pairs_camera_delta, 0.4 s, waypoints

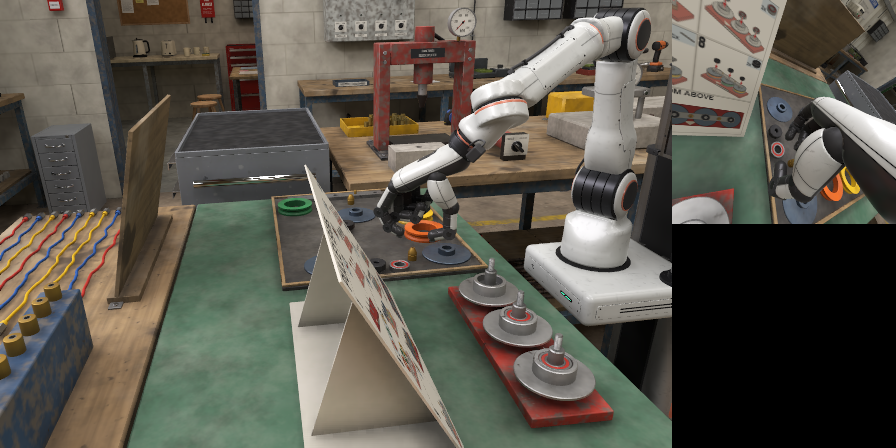R 156 30 1022, 3 93 37, -91 -12 40, 27, tips 23 33 154, 23 101 157, 9 62 105, -14 57 94, -30 56 85. Base. Camera 501, -3 -93 -37

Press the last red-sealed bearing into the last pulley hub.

position x=-16 y=+17 z=+39 rotation rx=+0.8 ry=+4.0 rz=+1.9 thumb thumb_x=-1 thumb_y=+0 thumb_z=+0 index index_x=+0 index_y=+0 index_z=+0 middle middle_x=+0 middle_y=+0 middle_z=+0 ring ring_x=+0 ring_y=+0 ring_z=+0 little little_x=+0 little_y=+0 little_z=+0 | base forward=+0 left=+0 turn_left=+0.0
